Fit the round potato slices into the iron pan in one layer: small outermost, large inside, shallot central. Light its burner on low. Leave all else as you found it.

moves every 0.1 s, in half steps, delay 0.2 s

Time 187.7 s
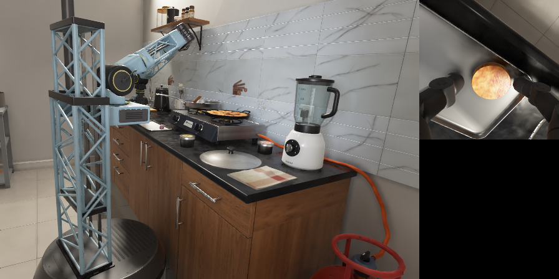C513 R383579700500600500410500544064t500455676i530622659m500542678r470625657e457448637

Rt500504500m500496500
Rt500508500m500493500
Rt500510500m500490500
Rt500503500i500502498m500496500r500498502
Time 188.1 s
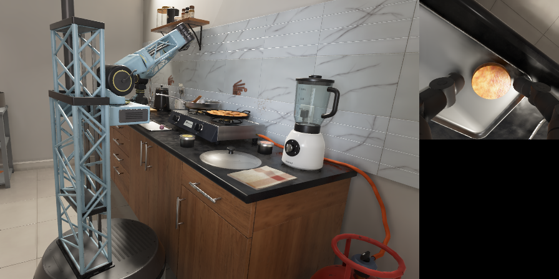C513 R383579700500600500410500544063t500456676i530622660m500542678r470625657e457448637

Rt500505499i500498501m500492499r500493506
Rt500506499i500495504m500493499
Ri500494504r500492506
Ri500497503m500494499r500492506
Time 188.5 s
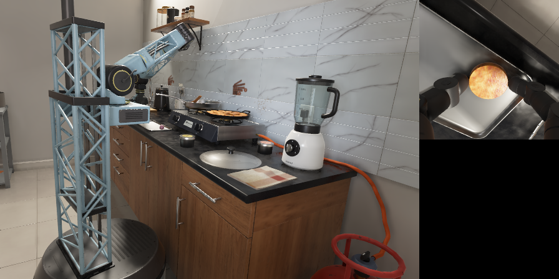C513 R383579700500600500410500544050t500461676i530618663m500535678r470621660e457447637

Ri500499501r500492506
Rt500505499m500493499r500492505
Ri500499500r500492505
R500500500r500493504
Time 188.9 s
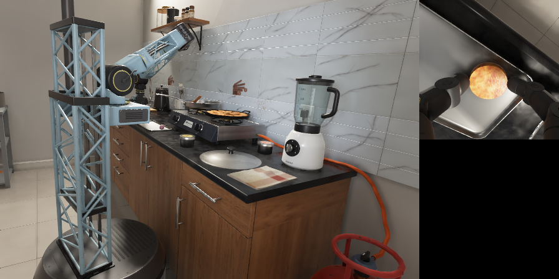C513 R383579700500600500410500544048t500462676i530612667m500534677r470612667e457447637

R500498500r500492504e505504497
R500492500t500505499i500495503e505500496
R500478500i500493504r500496502e505492491
R500458500500502500500e503478483
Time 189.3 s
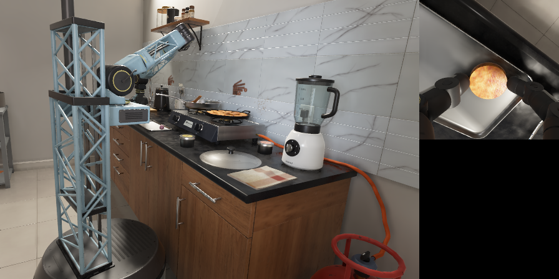C513 R383579700500600500410500544048t500462676i530610668m500533678r470603672e457448637

R501434497500504500500i500495503e502464472
R504408494500510500500i500495502e502448457
R507382488500524500500e498430439
R511368477501536502500e495418423
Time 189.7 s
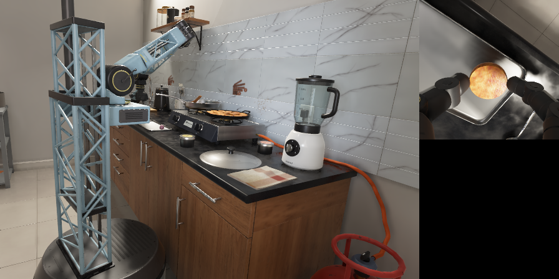C513 R383569700500600500411500545048t500463676i530603672m500534678r470600673e458444634

R519366465501544502500e494408408
R525374451501548502500e493406395
R533392438499550503500e489412388
R537408432499550503500e485420383
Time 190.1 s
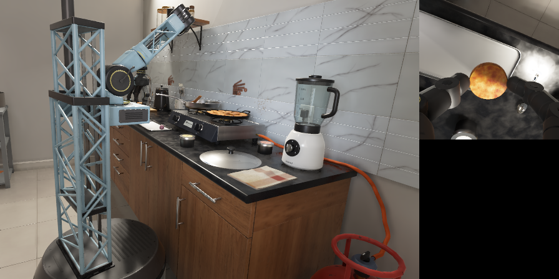C513 R385544695500600501425499566048t500463675i530599674m500534678r470600673e457428619

R539428433499546503500e483430389
R538446436500542500500e481442398
R539460437500540500500
R540466439498538501500
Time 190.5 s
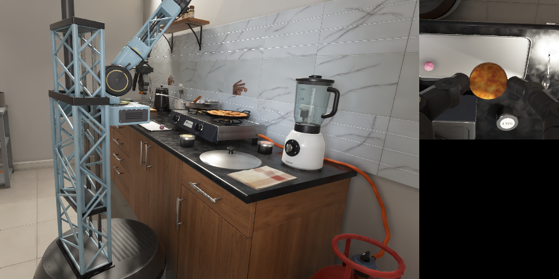C513 R392527681499600503450497587048t500463675i530599674m500534678r470600673e454411596

R541470446499536503500
R539474451501534502500
R540478453500534500500e493480428
R541478452500534500500e519498436
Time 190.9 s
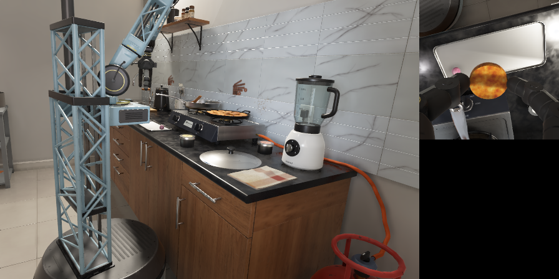C513 R400520670499600504474496597048t500463675i530599674m500534678r470600673e449402577

R549480453498536501500e544512438
R555480452500540500500e551520434
R554482450500540500500e557526433
R561484451500542500500e561532432
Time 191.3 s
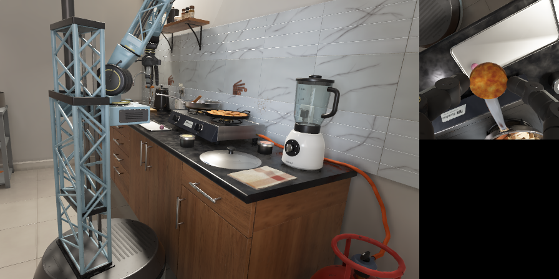C513 R409516661500600504499496600048t500463675i530599674m500534678r470600673e451400562

R570486452500548500500e567540431
R578486450502552499500e565546427
R584486449502556499500e533528420
R590488451500558500500e495506418
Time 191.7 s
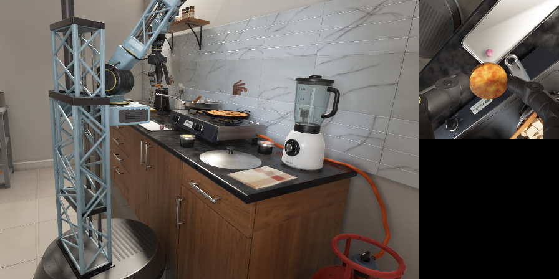C513 R421513651501600506530494595048t500463675i530599674m500534678r470600673e463406548

R595488453499560498500e468490422
R607490454501566497500e456484426
R621492452501572497500e447478434
R630496452501576497500e443476449
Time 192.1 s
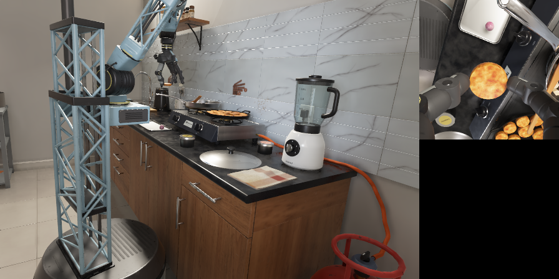C513 R439510641504600506565493575048t500463675i530599674m500534678r470600673e465410531

R634498455500578496500e443474469
R635500459500576496500
R635502463500574496500
R637508467498572496500e464474526
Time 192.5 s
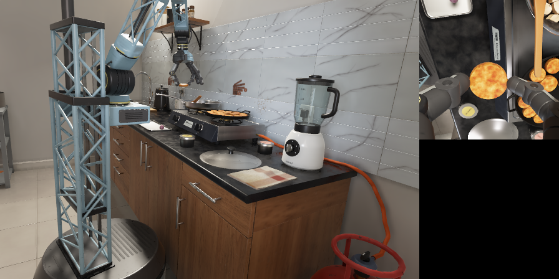C513 R465510632508600503594492532048t500463675i530599674m500534678r470600673e455406520

R638510468497570495500e480482538
R636516469497566495500e502492541
R637520471497562495500e521502541
R636532474497558495500e542514538
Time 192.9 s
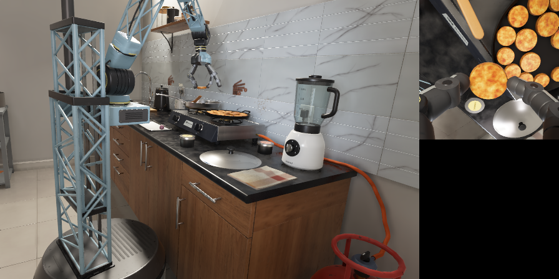C513 R492511625510600498598490483048t500463675i530599674m500534678r470600673e449402523

R632542476498554496500e558526535
R620560477498548496500e569536529
R608576480497544495500e573544528
R578586488497534495500
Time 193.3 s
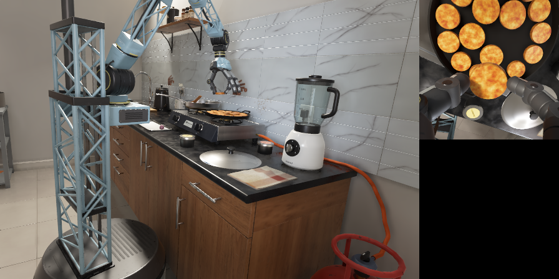C513 R518517619509599493583489446048t500463675i530599674m500534678r470600673e458405530

R550584494498524496500
R523568498501512497500
R510552502501504497500e526518508
R503530501e514510502
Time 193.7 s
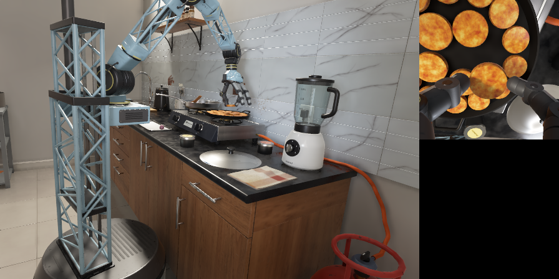C513 R533533616508599490569487429048t500463675i530599674m500534678r470600673e471413535

Re505504502
hold
hold
hold
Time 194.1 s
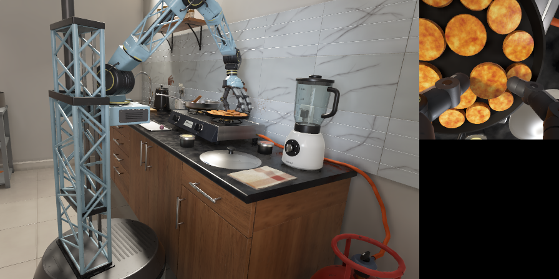C513 R534539616509599490569487429048t500463675i530599674m500534678r470600673e475416536

R504516505t500503500m500496499
R508528507t500501500m500499500
R507526506t500499500m500501500
hold
Rt500499500m500501500
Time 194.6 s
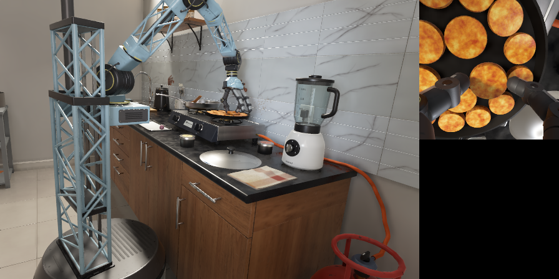C513 R534541617509599490569487429048t500462676i530599674m500534678r470600673e477417537

Rt500497500i500506497m500503500r500506497
Rt500494500i500515491m500507500r500514492
R500500500t500494500i500519488m500508500r500516490
Rt500495500i500517488r500515489
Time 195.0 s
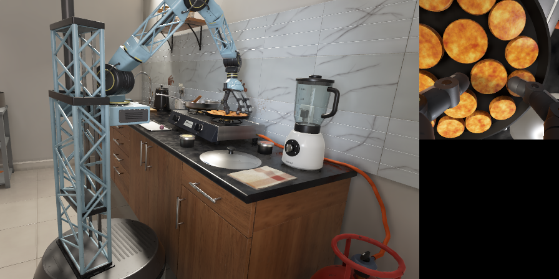C513 R535542617509599490569487429051t500461676i530600673m500535678r470601673e477418537

Rt500499500m500501500r500512491
R498478501i500507495r500508493e493494494
R496448500500498500500i500504497r500505496e477482489
R488410499500478500500e460470477
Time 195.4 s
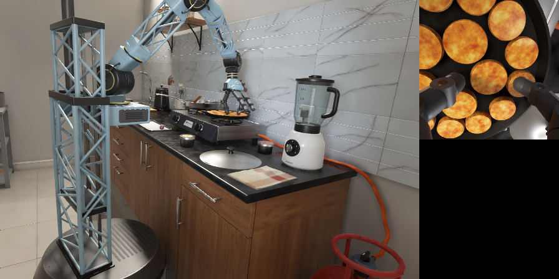C513 R535543617509599490569487429063t500456676i530620660m500542678r470619661e477418537

R476384496499454503500i500501499r500504496e447464463
R460376495497434504500r500504496e441462450
R442384494498424505500e441468446
R425408495498420505500r500504496e446476441
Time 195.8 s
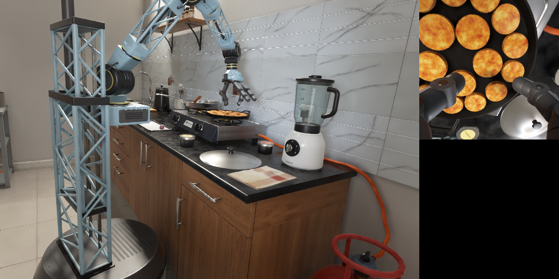C513 R532527617510599492579487440062t500456676i530624657m500541678r470622660e470413533

R413432494495418504500e454486440
R406458493495418504500e467498440
R403476497494420505500e485508439
R404492499495420504500e501520442
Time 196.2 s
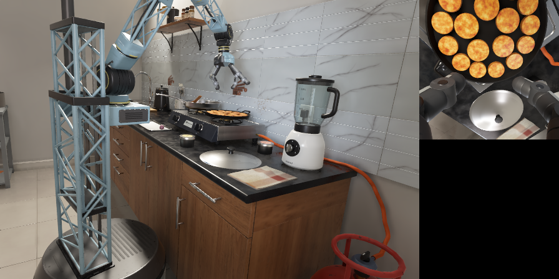C513 R519508616512599496599488489062t500457676i530625657m500541678r470622660e458407521

R408504501495420503500e517530446
R410516502495418503500e531538452
R415524507494420501500e541544461
R419534511494420501500
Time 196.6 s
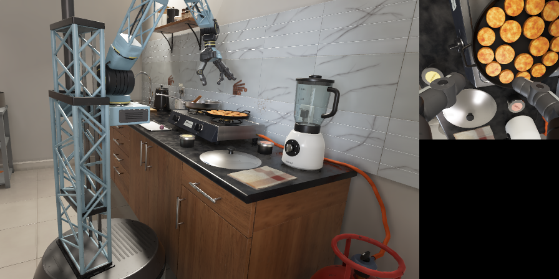C513 R500505616512599499589489543061t500457676i530625657m500541678r470622660e456410510

R423542514494420501500
R430548520496420500500e562552495
R435554522496420500500e568554503
R441560525496420497500e571556515
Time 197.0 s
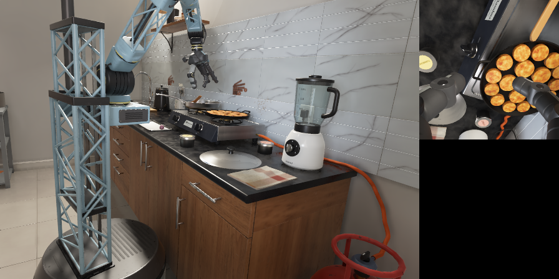C513 R484512618513599501552492585061t500457676i530625657m500541678r470622660e465418504

R446562530496420497500e569554525
R449564533498420496500e571558533
R452566534498420496500e569560538
R451568536500420496500e568560546
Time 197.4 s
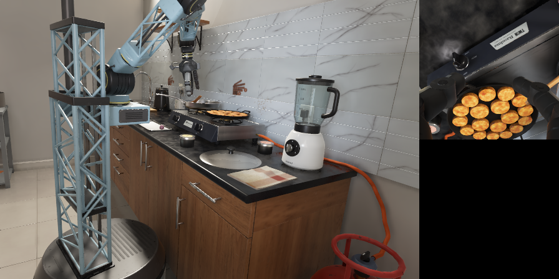C513 R472523622513599505499495600061t500457676i530625657m500541678r470622660e478428507

R452570538500420496500e566562551
R449570542502420495500e563562559
R444570542502420495500e559564565
R438570547502420495500e556564577
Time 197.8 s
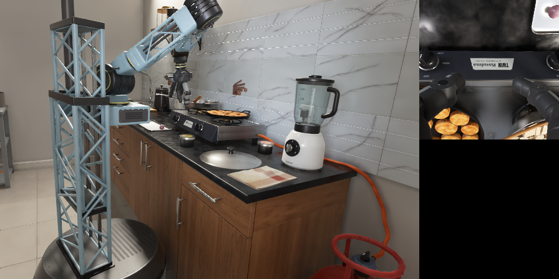C513 R462536630511599511445497584061t500457676i530625657m500541678r470622660e492440516

R433570549502422495500e552564588
R424570554505424496500e547564600
R415570555505426497500e540562609
R416566553504436498500e530554612
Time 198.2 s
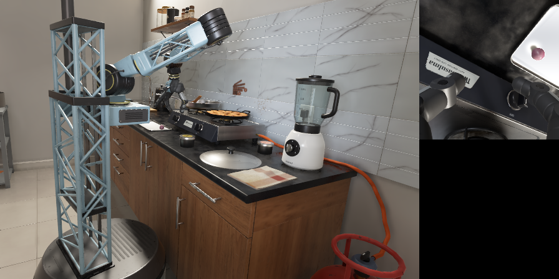C513 R450551639507598516409499542061t500457676i530625657m500541678r470622660e503453532

R427556547504452498500e518544604
R444542535502472499500e510534583
R462530522e504522560
R479518512
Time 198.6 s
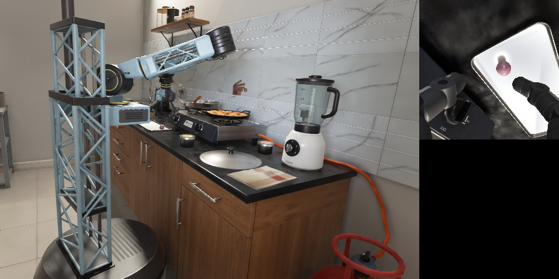C513 R434564649500598520400500498061t500457676i530625657m500541678r470622660e510463554

R491508504
hold
hold
R499522498t500502500m500498500r500503497
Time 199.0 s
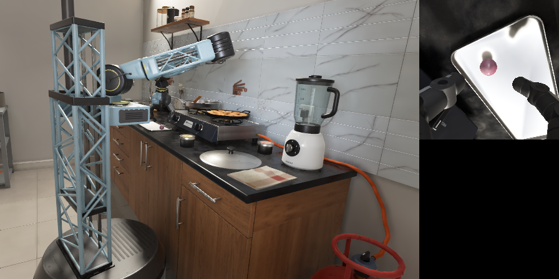C513 R429568652499598520400501493061t500457676i530625657m500541678r470622660e510466563

R497542495t500505500m500495500
R496552497e510532517
R499542503t500505500m500495500e510532517
R500526504t500505500m500495500
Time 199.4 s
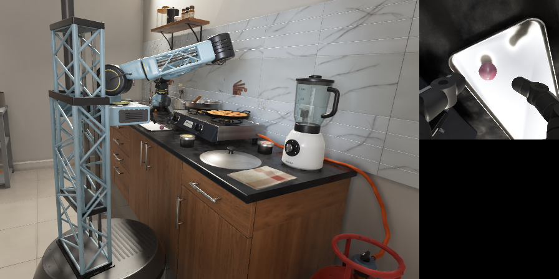C513 R429572652499598520400500494059t500458676i530625657m500540678r470621660e511468564

Rt500501500m500499500
R499500498t500504499i500497503m500495499r500502498
Rt500501500i500500501m500499500r500504496
Rt500501500m500498500r500504496
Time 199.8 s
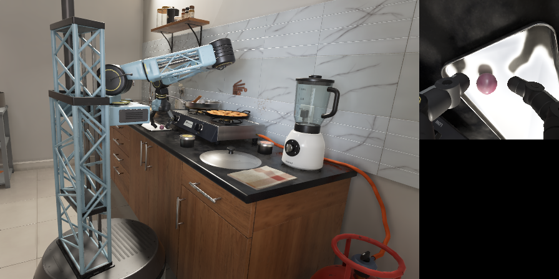C513 R428578653499598520400500494048t500463676i530625657m500534678r470621660e512472567

Ri500501499m500500501
Rt500504500m500496500
Rt500507500m500493500
Rt500510500m500490500
Rt500511500m500489500
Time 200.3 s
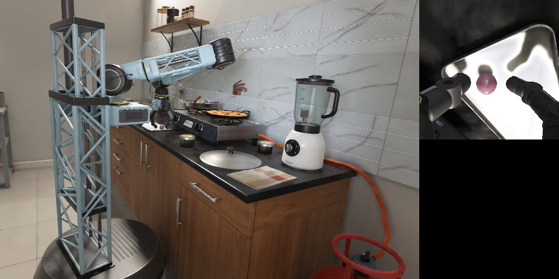C513 R428578652499598520400500494045t500464676i530623658m500532678r470620661e512472567

Rt500501500m500498500
Rt500504499i500499501m500494498r500502498
Rt500501500i500502498m500498500r500505496
Rt500504500i500502498m500497500
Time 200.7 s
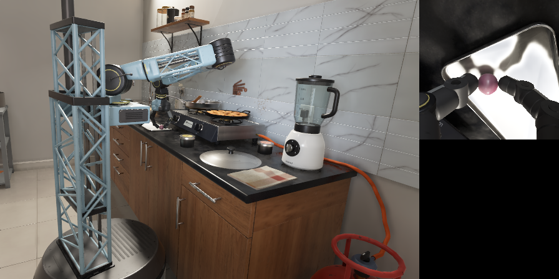C513 R428578652499598520400500494024t500474676i530623658m500522678r470620661e512472567

hold
Rt500501500i500501499m500498499r500502498
Ri500498501m500497499r500498501
Rt500502500i500497503m500495499r500497503
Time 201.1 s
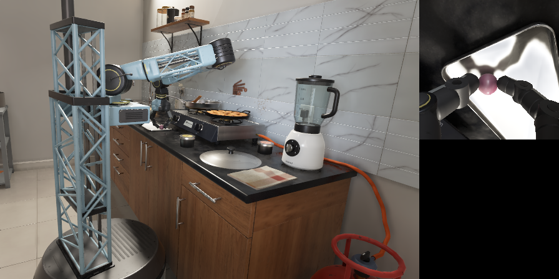C513 R428578652499598520400500494022t500475676i530623659m500520678r470622659e512472567

Ri500497502r500498502
Rt500503499i500499501r500499500
hold
Rt500503499i500496503r500499501
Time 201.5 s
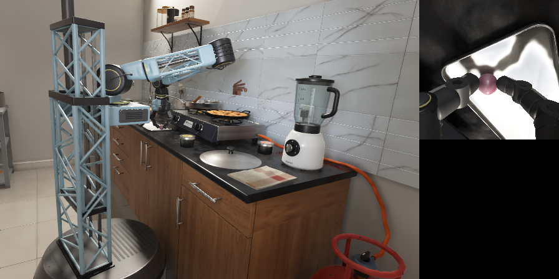C513 R428578652499598520400500494021t500475676i530618663m500519678r470618663e512472567

R502496499i500498501
R508476494
R520448486i500498501e494468450
R540418477502498499500i500495503e492454409
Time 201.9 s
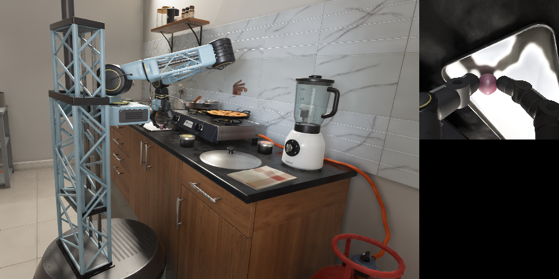C513 R429578652499598520400500494021t500476676i530615665m500519678r470614666e512472567

R556398469501496502500e487454378
R566388462t500503499i500496503m500495498e484460362
R571390458499496503500t500504499i500497502m500494498r500499501e479474362
R575396452500494500500i500496503m500493498r500498502e478488364
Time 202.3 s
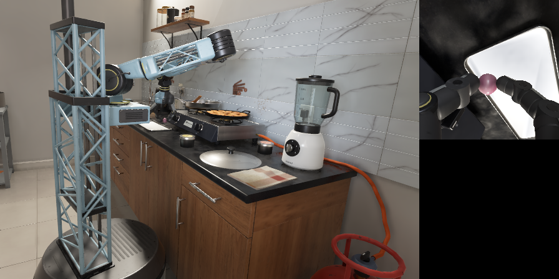C513 R435563648499598521400500492021t500476676i530611667m500519678r470617664e510464551

R578400446500494500500i500495503r500497502e476500368
R583406441499494503500i500495503r500497502e475512372
R587416437499494503500i500496502e473522380
R596428435498494501500e472528389
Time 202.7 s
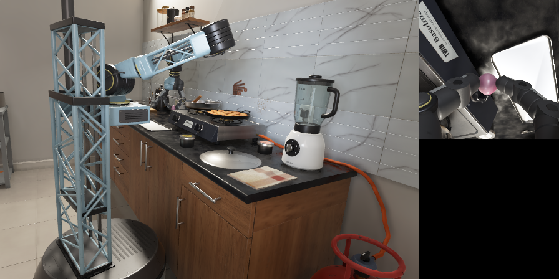C513 R449542639497598521401500489020t500476676i530607670m500519678r470614666e506461523

R604438434498494501500e474536402
R615452444496494502500t500501501i500516489m500505502r500513490e480534423
R625466455496494502500t500500501m500506502e487534444
R632482471498494501500i500516489e496534469
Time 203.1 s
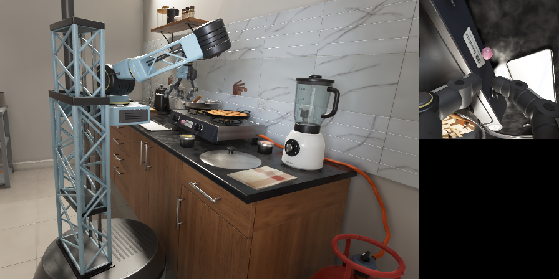C513 R468527626495598521401498484011t500479675i530603672m500513676r470609670e500467500

R635494485498496501500i500510493e507536486
R613504496497496499500i500506495r500504496e511526506
R563508503
Rr500503497
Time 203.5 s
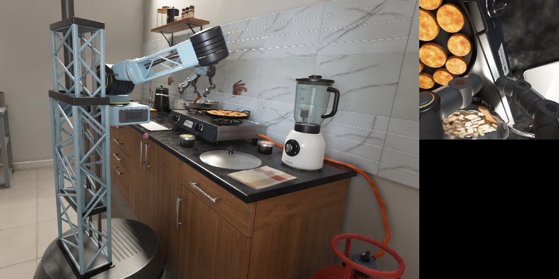C513 R493522620491598520402495480017t500479676i530622659m500519678r470621660e499474492

Ri500504496r500505496
R500500500500500500500
Rr500504496
Rr500501499
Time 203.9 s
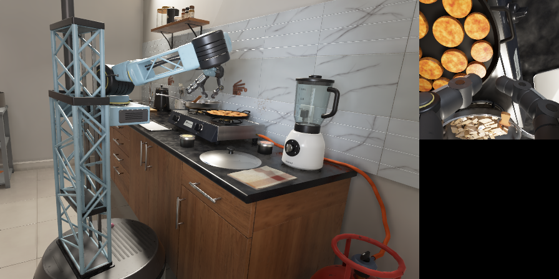C513 R500523620492598519402496479017t500479676i530621660m500519678r470621660e500476493

Ri500504496
hold
Re489474496
Ri500503497e477446493
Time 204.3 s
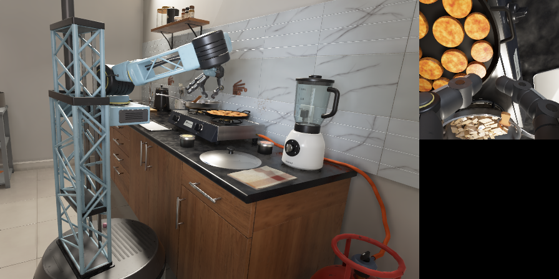C513 R501523620491598519402495479017t500479676i530622659m500519678r470625656e500476493

Re468428493
R500498500i500503497e467428496
Re465428496
Re464430499
